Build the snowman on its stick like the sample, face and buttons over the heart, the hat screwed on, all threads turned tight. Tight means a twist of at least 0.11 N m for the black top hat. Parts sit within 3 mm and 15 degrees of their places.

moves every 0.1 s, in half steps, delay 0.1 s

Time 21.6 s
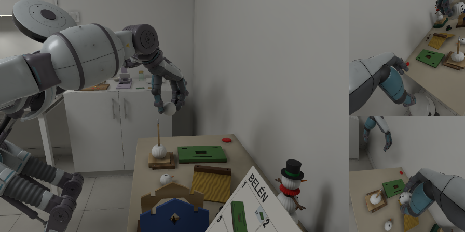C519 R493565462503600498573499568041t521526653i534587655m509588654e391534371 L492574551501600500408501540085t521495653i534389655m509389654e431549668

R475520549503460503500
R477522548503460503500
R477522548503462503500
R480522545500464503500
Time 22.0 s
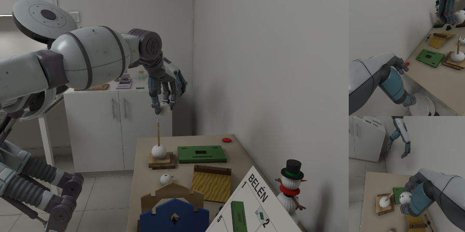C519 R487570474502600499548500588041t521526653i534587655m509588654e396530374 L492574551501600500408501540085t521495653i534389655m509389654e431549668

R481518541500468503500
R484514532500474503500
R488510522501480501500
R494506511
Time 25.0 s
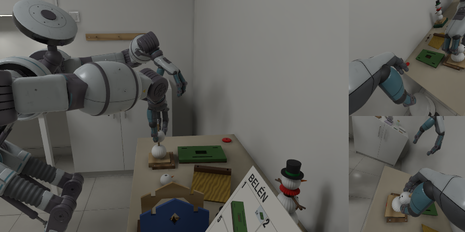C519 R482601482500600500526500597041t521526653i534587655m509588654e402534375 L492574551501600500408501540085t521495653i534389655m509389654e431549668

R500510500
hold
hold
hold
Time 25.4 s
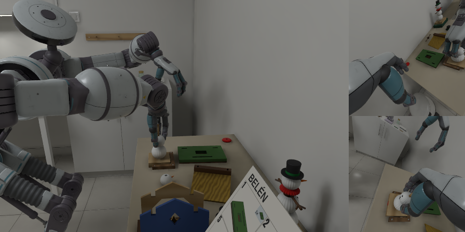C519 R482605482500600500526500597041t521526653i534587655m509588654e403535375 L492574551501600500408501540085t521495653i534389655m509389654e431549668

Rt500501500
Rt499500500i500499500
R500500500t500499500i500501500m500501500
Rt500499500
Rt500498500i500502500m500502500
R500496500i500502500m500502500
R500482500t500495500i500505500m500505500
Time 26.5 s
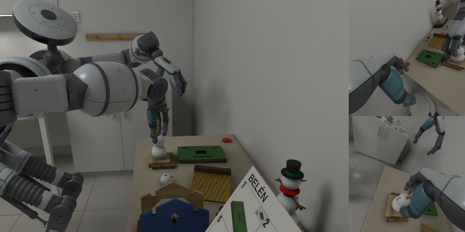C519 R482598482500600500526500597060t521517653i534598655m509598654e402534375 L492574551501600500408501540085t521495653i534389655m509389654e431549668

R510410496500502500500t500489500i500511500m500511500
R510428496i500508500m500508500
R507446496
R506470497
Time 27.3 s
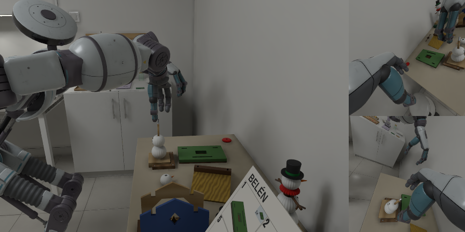C519 R484577481500600500526500596089t521503653i534613655m509613654e401527376 L492574551501600500408501540085t521495653i534389655m509389654e431549668

Rt500499500i499501500m500499500
Rt500496500i497505500m499486498
Rt500490500i493511500m498458479
Rt500487499i492513499m499449456
Rt500488499i492510498m500462445
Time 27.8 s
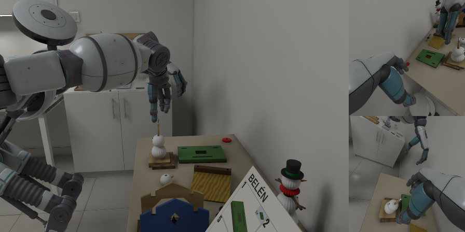C519 R484577481500600500526500596086t521495653i529623655m507581641e401527376 L492574551501600500408501540085t521495653i534389655m509389654e431549668

Rt500493499
Ri497502499
Rm500499495
hold
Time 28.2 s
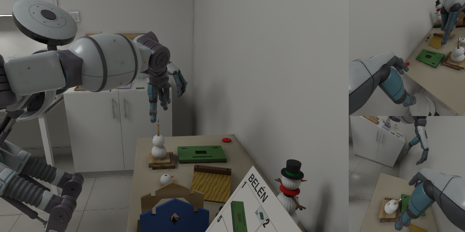C519 R484577481500600500526500596086t521486652i522630653m508555594e401527376 L492574551501600500408501540085t521495653i534389655m509389654e431549668

R504494499500502500500t500509501i499496501
R513486493500506500500t500512502i500493502
R530484485500510500500t500513501i500491502
R551492472500516500500t500511500i500490501
R564500463500522500500t500510500i500490500e508504503
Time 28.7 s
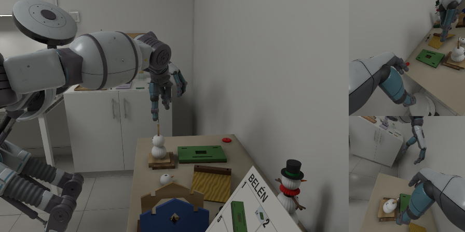C519 R488575479500600500531500595068t521500654i522621655m508554593e402526377 L492574551501600500408501540085t521495653i534389655m509389654e431549668

R570502457501524499500t500510500i500490500e508504503
R568500456501522499500t500509497i500490500e506498503
R567496457500522497500t501510490i500490496e510492507
R566500458499522499500t502511485i501490491e514496509
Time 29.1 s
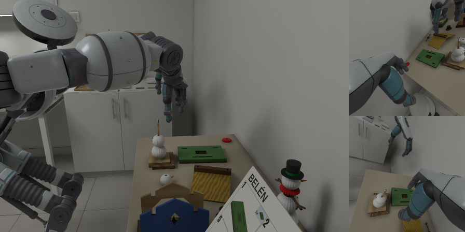C519 R500575472500600501544499590050t522511653i522609655m508554593e403526378 L492574551501600500408501540085t521495653i534389655m509389654e431549668

R567504460499522499500t502508485i502491486e514494509
R567514460499520499500t501506489i502492484
R566520458499518499500t501507495i502492490
R564526463499516499500t500507498
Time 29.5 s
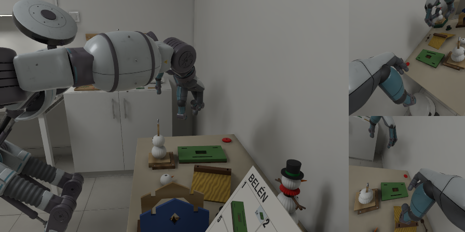C519 R515576462500600500558500581029t524524635i524593637m508554593e408525380 L492574551501600500408501540085t521495653i534389655m509389654e431549668

R564530465500516497500t500503499i501496499
R561536468500514497500t500499500i501496500
R560540470500512497500t500499500
R558544471499510499500t500502500i500498500
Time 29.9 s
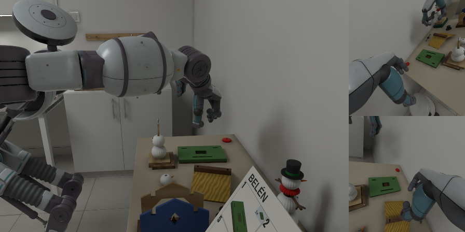C519 R528583455500600500566500575023t524528634i525587635m508554593e413524383 L492574551501600500408501540085t521495653i534389655m509389654e431549668

R557548470499508499500t500502499i500498499
R557550472500508497500t500504499i500496499m501500497
R555550474501508499500t500502500i500499500m501500500
R555550474501508499500i500501500m500500501
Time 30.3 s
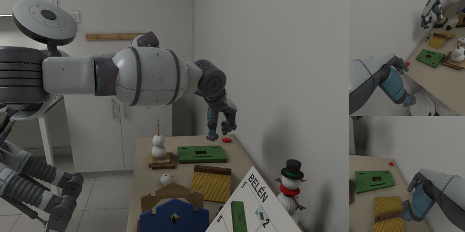C519 R539592449500600501571499571018t524531633i526584635m509554591e420526387 L492574551501600500408501540085t521495653i534389655m509389654e431549668

R554550475500506497500
R555552474500506497500i500501500
R554550475499508499500
R555550474499508499500
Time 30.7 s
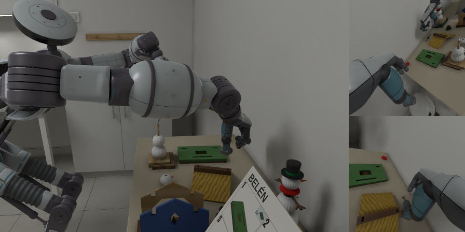C519 R551603443501600501574499567018t524531633i525585635m508554593e428530392 L492574551501600500408501540085t521495653i534389655m509389654e431549668

R554548475500506497500
R550546477500506497500
R538536482499506499500
R524522488
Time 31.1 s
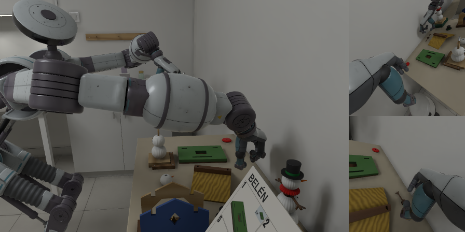C519 R561612438501600501577498564018t524531633i525585635m508554593e435535397 L492574551501600500408501540085t521495653i534389655m509389654e431549668

R511508494
hold
hold
hold
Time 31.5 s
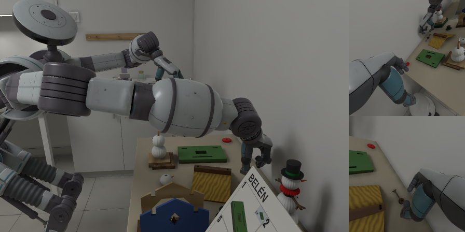C519 R563614437501600501578498563018t524531633i525585635m508554593e436535398 L492574551501600500408501540085t521495653i534389655m509389654e431549668

R503516500
R507532501501500499500
R510548502
R513552502
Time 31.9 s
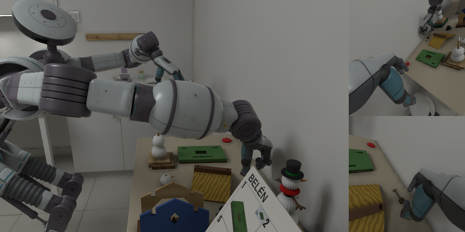C519 R564618437502600501578498563018t524531633i525585635m508554593e438538399 L492574551501600500408501540085t521495653i534389655m509389654e431549668

R513552502
R513546502
R508538503
R507528501
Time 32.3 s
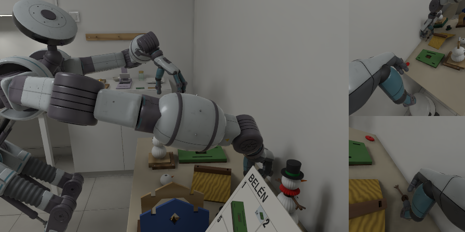C519 R567628437502600501578498563018t524531633i525585635m508554593e441543401 L492574551501600500408501540085t521495653i534389655m509389654e431549668

R503518500
R500512500
R500506500
R500506500t500499500
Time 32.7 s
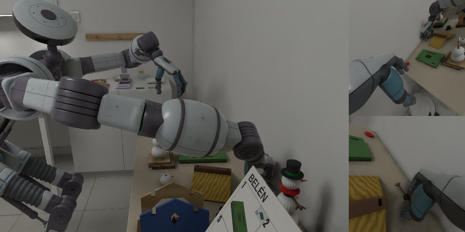C519 R567631437502600501578497563018t524531633i525585635m508554593e442545401 L492574551501600500408501540085t521495653i534389655m509389654e431549668

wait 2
Rt500503501i500497501
R500504500t500504501i500496501
Ri500496501
R500504500t500503500i500495500
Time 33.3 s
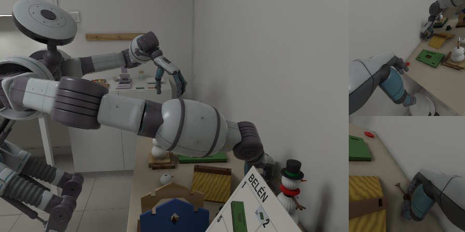C519 R567631438502600501578497563014t524533633i526582635m508554593e442545402 L492574551501600500408501540085t521495653i534389655m509389654e431549668

Ri500495500
R499502499t500502500i500495500
Rt500503500i500495500
Rt500499500i500499500
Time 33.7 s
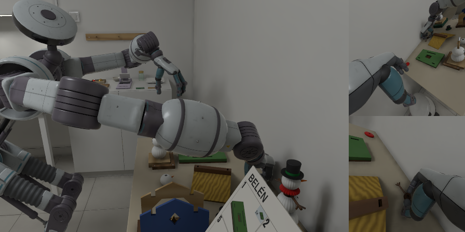C519 R567631438502600501578497563009t524536633i526577635m508554593e442545401 L492574551501600500408501540085t521495653i534389655m509389654e431549668

Rt500501499i500499499m500500498
R500504500m500499496
Rt500503499i500497499
Rm500500496
Rm500500496
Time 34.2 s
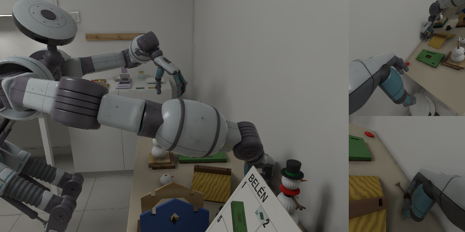C519 R567631437502600501578497563008t524536633i526577635m508554589e442545401 L492574551501600500408501540085t521495653i534389655m509389654e431549668

Rm500500496
hold
Rm500501498
hold
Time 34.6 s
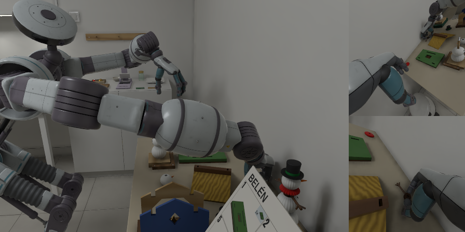C519 R567631437502600501578497563009t524536633i526576635m508555584e442545401 L492574551501600500408501540085t521495653i534389655m509389654e431549668

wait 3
R500494500
R499484501
R491454506500502500500
R480426511
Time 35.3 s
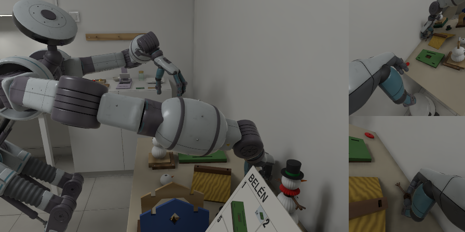C519 R567629438502600501578498563009t524536633i526576635m508555584e441544401 L492574551501600500408501540085t521495653i534389655m509389654e431549668

R463408522503504500500
R444412535
R436418540503504500500
R433420543503506500500
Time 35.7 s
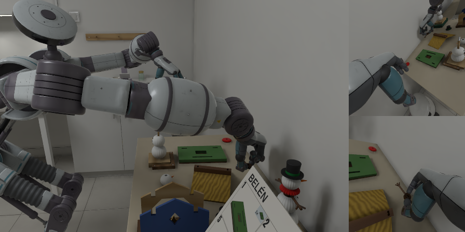C519 R557610444503600502579496561009t524536633i526576635m508555584e431531394 L492574551501600500408501540085t521495653i534389655m509389654e431550668

R430424543503506503500
R426428544503504503500
R422434546503504503500
R419440546
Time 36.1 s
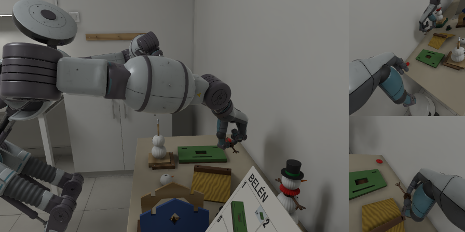C519 R545597452503600504582495558009t524536633i526576635m508555584e423524389 L492574551501600500408501540085t521495653i534389655m509389654e431550668

R413450546501502501500
R409458547
R403468547
R400474547499500501500
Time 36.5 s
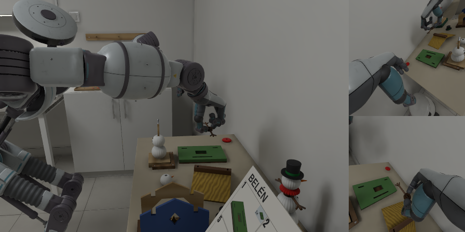C519 R524586463503600504583495556009t524536633i526576635m508555584e408519382 L492574551501600500408501540085t521495653i534389655m509389654e431550668

R398484547
R398488547497500503500
R399492545
R400490544497500503500
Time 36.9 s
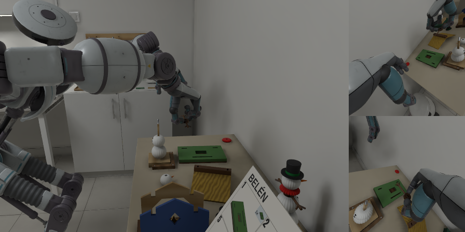C519 R504583473503600503583496556009t524536633i526576635m508555584e399520377 L492574551501600500408501540085t521495653i534389655m509389654e431550668

R405492540497500503500
R415492536497502503500
R432494527500504503500
R452496519500504503500
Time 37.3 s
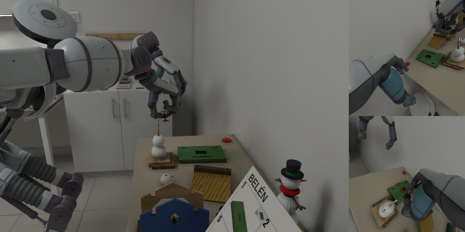C519 R488582480503600501583497555009t524536633i526576635m508555584e394522375 L492574551501600500408501540085t521495653i534389655m509389654e431550668

R476498510
hold
R500500500
hold
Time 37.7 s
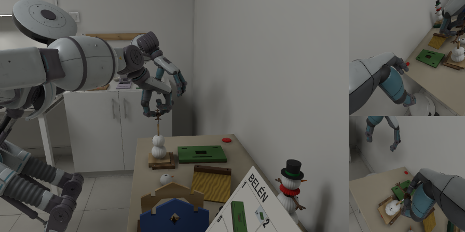C519 R483581482502600501584498554009t524536633i526576635m508555584e392523374 L492574551501600500408501540085t521495653i534389655m509389654e431549668

hold
R501504501
R500510503
R499514501e504512499
R500514500
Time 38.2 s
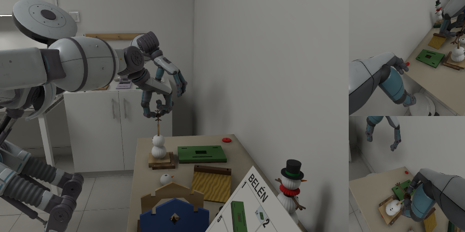C519 R483582482502600501584498554009t524536633i526576635m508555584e393523374 L492574551501600500408501540085t521495653i534389655m509389654e431549668

R500514500
R500516500
R500518500
R500520500
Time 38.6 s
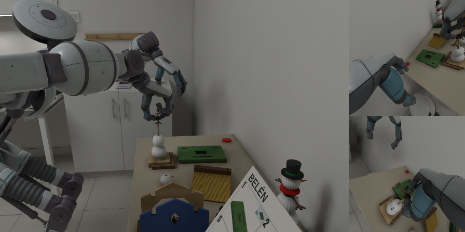C519 R483586482502600501584498554009t524536633i526576635m508555584e393525374 L492574551501600500408501540085t521495653i534389655m509389654e431549668

R500520500
R499520499
R500518500
R499522501
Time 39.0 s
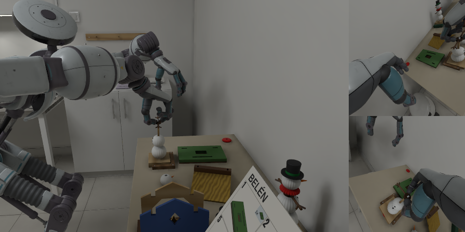C519 R483590482502600501584498554009t524536633i526576635m508555584e394526374 L492574551501600500408501540085t521495653i534389655m509389654e431549668

R500534500
R499548499
R500550500t501502499m500500499
R500542500
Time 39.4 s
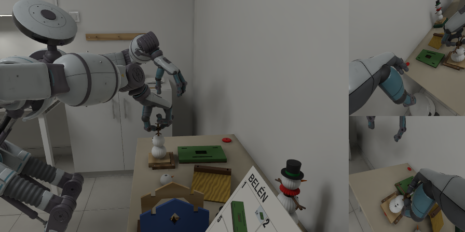C519 R483598482502600501584498554009t524536633i526576635m508555583e395527374 L492574551501600500408501540085t521495653i534389655m509389654e431549668

R500528500
R500516500
hold
R500502500
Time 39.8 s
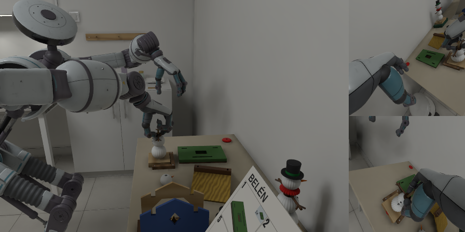C519 R483602482502600501584498554009t524536633i526576635m508555583e395528374 L492574551501600500408501540085t521495653i534389655m509389654e431549668

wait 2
Li499499500m500501500
Lt500504501i496494501m499514498
Lt501511500i493488500m498541478
Lt501515499i492489500m499550455
Lt500514498i492489498m500537450
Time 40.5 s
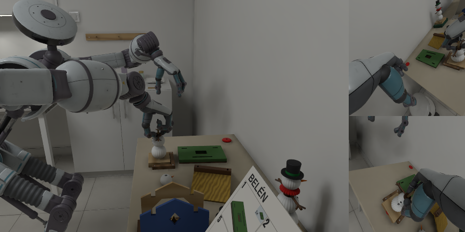C519 R483602482502600501584498554009t524536633i526576635m508555583e395528374 L492574551501600500408501540082t521503654i529379655m507421641e431549668

Li495493498m501515467
Lt500503499i497496498m501504486
Lm501501493
Lm500500495
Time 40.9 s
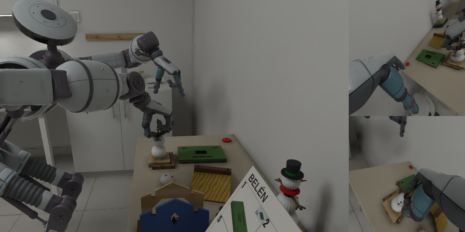C519 R483602482502600501584498554009t524536633i526576635m508555583e395528374 L492574551501600500408501540085t521513652i522371653m508446597e431549668

hold
hold
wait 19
R500502500500498500500t500501500 L509504497500494500500t500493501i500509502
Ri500499500 L518508493500486500500t500490501i500513502
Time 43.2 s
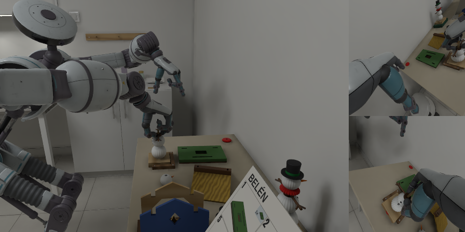C519 R483602482502600501584498554009t524536633i526576635m508555583e395528374 L492574551501600500408501540085t521513652i522371653m508446593e431549667

Rt500499500i500501500 L527514488499476501500t500488501i500514501
L533516485500468503500t500489500i500511500
R500500500t500499500i500501500 L538518485501464501500t500489500i500510500
R503498497t500498500i500501500 L540518484500464500500t500489500i500510499
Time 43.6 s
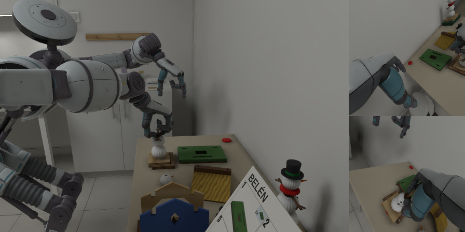C519 R483602482502600501584498555010t524535633i526578635m508555583e395528374 L498577549499600499403499523061t522498653i522388654m508446593e436549661

R510488485t500496501i499503500 L538518482500466500500t500491499i500511493e530492459
R519474468t500493501i499508500m500500503 L540518484500466500500t501490492i500506494
R529456447500502500500t500491502i499511500m500499506 L540516484501466499500i501504492
R536446428t499491503i498512501m500500507 L540520484501466501500t500497494i501502494
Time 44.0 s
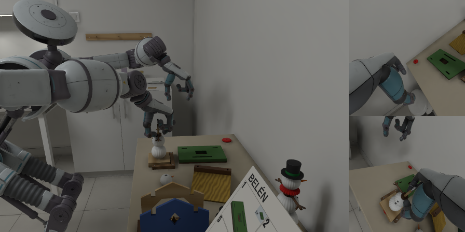C519 R486599478502600501584498555019t524529634i526583635m508555584e392531372 L506581545498600498400498499041t522484649i522400648m508446593e443549652

R541440418500506503500m500500506 L544524485500464500500
R541440416500510503500t500498500i499504501m500500504 L548528486500464500500t500498497i500501500
R536442414499516501500 L550532488501466499500t500498496i499500500e529502447
R534446411499520499500 L552534488503466500500
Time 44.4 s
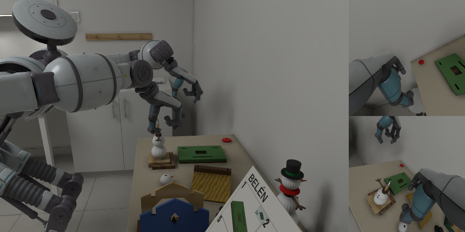C519 R493587461501600501586499550030t524523636i524593636m508554592e386537369 L515586542498600498403497474037t523482644i523403644m508446593e448550641

R529448407499526499500m500500501 L558538488501466499500t500500499
R528450406497528500500 L561544488501466499500
R525452406497530500500 L564548491503466497500
R525452406497530500500 L567548491504466499500e526514430
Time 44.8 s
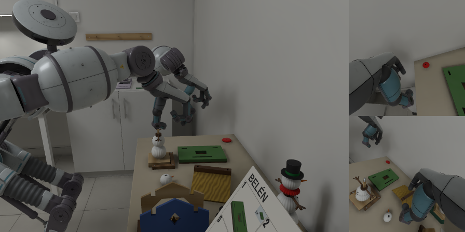C519 R499576442501600501594499534030t524523635i524593636m508554593e382543367 L527594539498600498413497452037t523481642i523403643m508446593e454553629

R524454404497530500500 L565546489504464499500e525512425
R524452404497528500500 L562542487503464497500e522514425
R524452404497528500500 L558540485503466497500e519516425
R524452404497530500500 L558536485503466497500e518516418
